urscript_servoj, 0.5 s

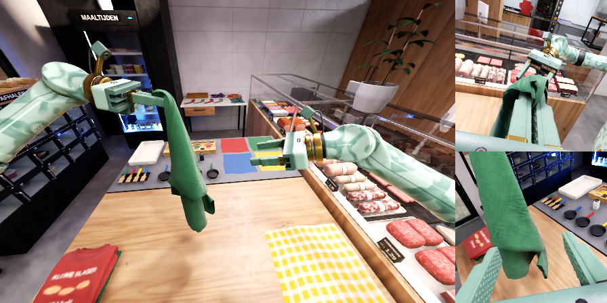R joints 68 42 -59 110 -94 51 -35, 463 -21 1364, 22 90 -37, 97 -23 1, 70. L joints 72 64 -45 95 -56 78 107, 450 225 1501, 14 -97 -18, -99 -15 3, 3. Torso joints 552. Base. Head 9 34. Camera 105 13 1609, 82 12 -57, 15 -99 0
servoj([1.1856, 0.7416, -1.0316, 1.9179, -1.6358, 0.8862, -0.6191]) # right
rq_move(93) # right
servoj([1.2634, 1.1242, -0.7921, 1.6653, -0.9721, 1.3571, 1.8703]) # left
rq_move(249) # left
set_torso([0.552])
set_base([0.000, 0.000, 0.0000])
set_head([0.1495, 0.6002])

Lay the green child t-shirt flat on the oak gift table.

servoj([0.8691, 0.9036, -0.9404, 1.9984, -1.5456, 0.6179, -0.7286]) # right
servoj([1.2628, 1.1248, -0.7917, 1.6653, -0.9713, 1.3556, 1.8705]) # left
rq_move(255) # left
